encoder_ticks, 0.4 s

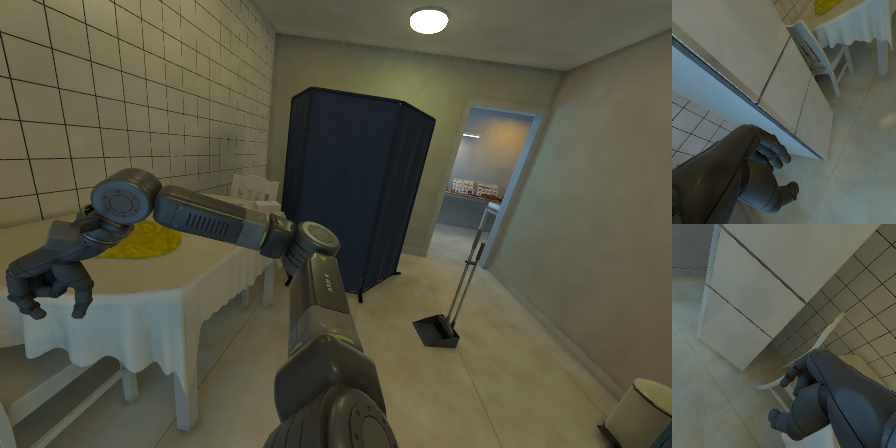R joints 133 77 -104 103 96 -70 10, 497 -379 1002, 0 1 -100, 96 30 0, 20, tips 15 23 124, 15 71 125, 6 43 74, -10 40 66, -22 39 59. L joints 104 77 -66 94 103 -83 -14, 484 400 1026, 0 0 -100, -83 56 0, 26, tips 15 -26 124, 21 -67 125, 4 -67 125, -13 -68 122, -28 -70 109. Torso joints 186. Base. Head -86 17. Camera 84 -94 1313, 2 -95 -31, -98 -7 16
3564,2926,862,3223,3138,1251,2162,20,15,23,124,15,71,125,6,43,74,-10,40,66,-22,39,59,3236,2919,1294,3118,3218,1106,1892,26,15,-26,124,21,-67,125,4,-67,125,-13,-68,122,-28,-70,109,186,0,0,2048,1071,2245

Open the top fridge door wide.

3564,2924,862,3223,3137,1250,2163,20,15,22,124,15,71,125,6,43,74,-10,40,66,-21,39,59,3235,2919,1294,3118,3219,1107,1890,26,15,-27,124,21,-67,125,4,-67,125,-13,-68,122,-28,-70,109,186,-1,-23,1951,1071,2245
